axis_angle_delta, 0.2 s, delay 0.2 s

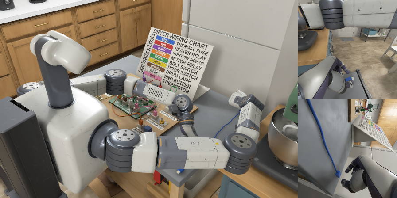R 770 -346 38, 78 -15 -61, 19 98 0, 10, tips 15 29 124, 15 64 125, 6 43 74, -10 40 66, -22 39 59. L 293 -297 43, -65 6 -76, 9 100 0, 10, tips 15 -29 124, 15 -65 125, 6 -43 74, -10 -40 66, -21 -39 60. Base. Camera -304 -610 789, 65 50 -57, 60 -80 -2

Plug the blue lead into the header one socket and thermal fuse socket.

right position: 0.2 0.0 -0.1; rotation: -0.38 -0.87 -0.33 0.2; gripper: 1.0; thumb: 0.0 0.0 0.0; index: 0.0 0.0 0.0; middle: 0.0 0.0 0.0; ring: 0.0 0.0 0.0; little: 0.0 0.0 0.0
left position: -0.1 -0.2 -0.6; rotation: -0.33 -0.85 0.41 0.3; gripper: 1.0; thumb: 0.0 0.0 0.0; index: 0.0 0.0 0.0; middle: 0.0 -0.1 0.0; ring: 0.0 0.0 0.0; little: 0.0 0.0 0.0
base: 0.0 0.0 0.0
